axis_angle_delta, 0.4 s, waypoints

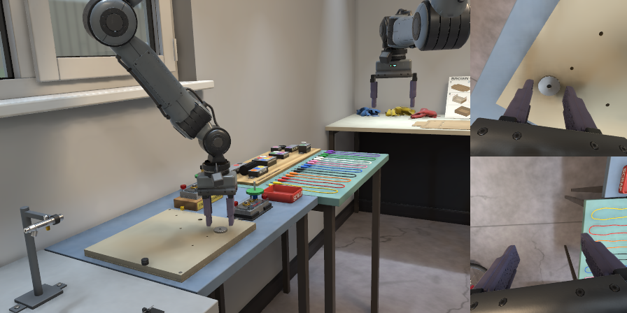R 508 -95 1099, 0 0 -100, 0 100 0, 94. L 103 288 848, 0 0 -100, -29 96 -1, 46. Base. Camera -828 -188 1239, 89 40 -21, 40 -91 -6

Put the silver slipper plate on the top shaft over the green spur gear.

right position: 0.0 0.0 0.0
left position: 0.0 0.0 -1.5
base: 0.0 0.0 0.0
